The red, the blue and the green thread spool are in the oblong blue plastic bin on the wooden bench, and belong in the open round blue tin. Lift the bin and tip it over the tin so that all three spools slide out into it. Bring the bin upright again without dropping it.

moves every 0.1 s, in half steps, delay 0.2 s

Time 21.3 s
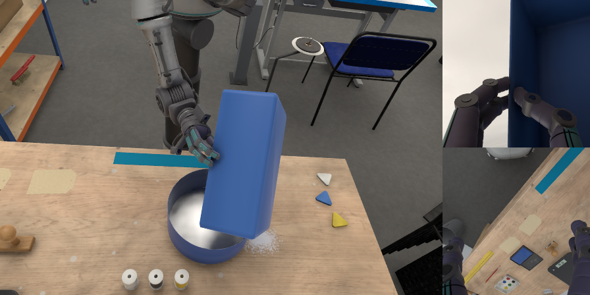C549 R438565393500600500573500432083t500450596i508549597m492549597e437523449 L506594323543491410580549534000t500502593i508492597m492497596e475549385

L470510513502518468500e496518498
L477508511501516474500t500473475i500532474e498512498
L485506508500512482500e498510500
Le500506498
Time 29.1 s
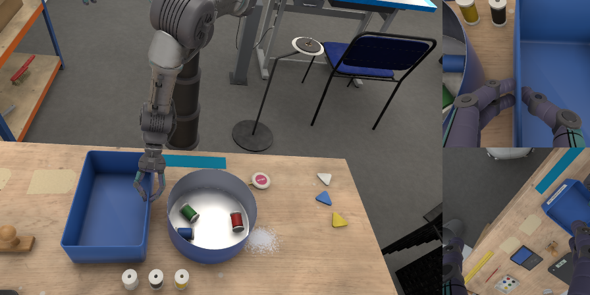C549 R438565393500600500573500432083t500450596i508549597m492549597e437523449 L477644332498570428400499502002t500508595i508494595m492495595e489560370

Lm500498501
L500492500t500504501i500496501m500496501
L500472502t500506501i500494501m500493501
L501448506t500504501i500495501m500495501
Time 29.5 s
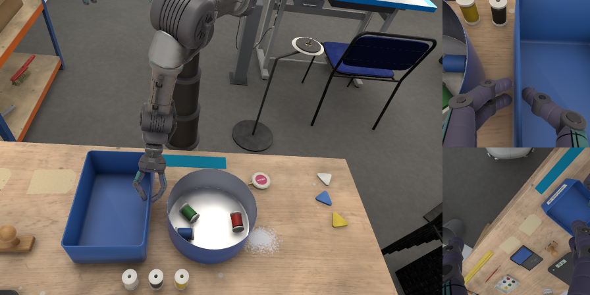C549 R438565393500600500573500432083t500450596i508549597m492549597e437523449 L477644332498570428400499502008t500510595i508491595m492491595e489560370

L505422513t500506501i500493501m500493501
L510406521t500503501i500497501m500497501
L516402536t500505500i500495500m500494500e520404537
L521408547t500502500i500498500m500498500e521410545
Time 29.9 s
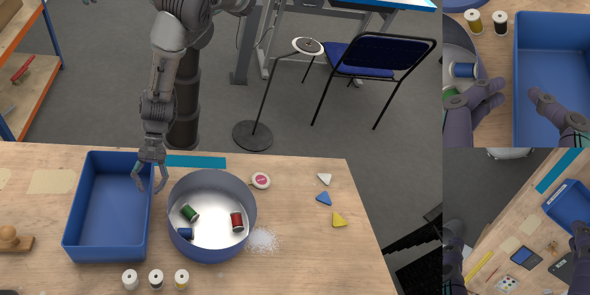C549 R438565393500600500573500432083t500450596i508549597m492549597e437523449 L477636333498570428400499502018t500515596i508486596m492486596e491550372

L522424549t500505500i500495500m500495500
L521444547t500501500i500498500m500498500
L518462536t500504500i500495500m500495500
L511476525t500507500i500493500m500493500
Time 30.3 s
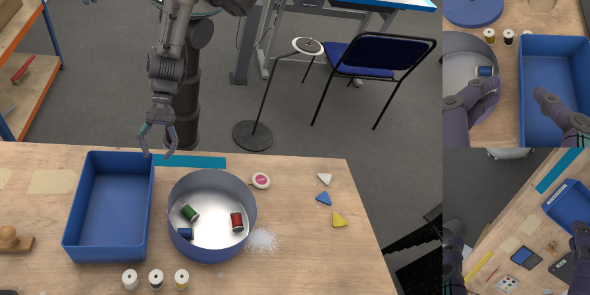C549 R438565393500600500573500432083t500450596i508549597m492549597e437523449 L482614342498570428400499502028t500520596i508481597m492481597e496531380

L505490513t500508500i500493500m500493500
hold
L500500500i500497500
hold
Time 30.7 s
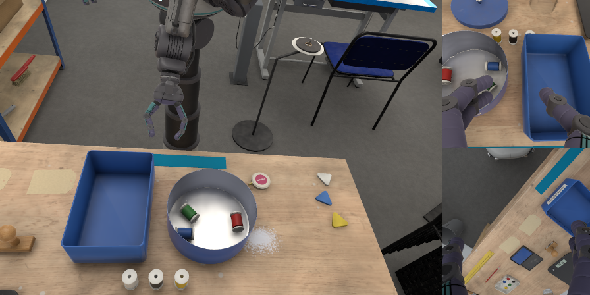C549 R438565393500600500573500432083t500450596i508549597m492549597e437523449 L484609348498570428400499502040t500526596i508475597m492475597e499525385

hold
hold
hold
hold
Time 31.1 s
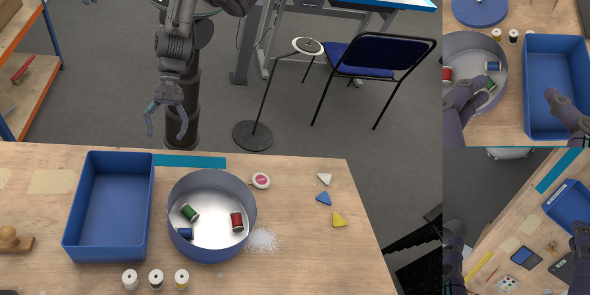C549 R438565393500600500573500432083t500450596i508549597m492549597e437523449 L484609348498570428400499502046t500529596i508472597m492472597e499525385

hold
hold
hold
hold
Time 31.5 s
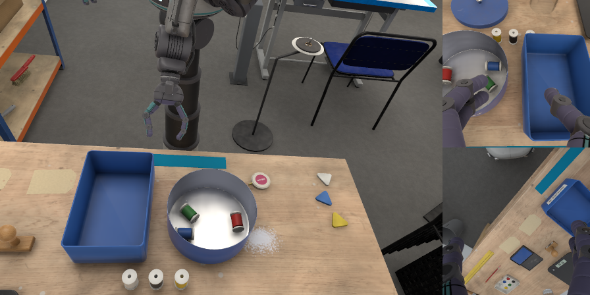C549 R438565393500600500573500432083t500450596i508549597m492549597e437523449 L484609348498570428400499502046t500529596i508472597m492472597e499525385

done
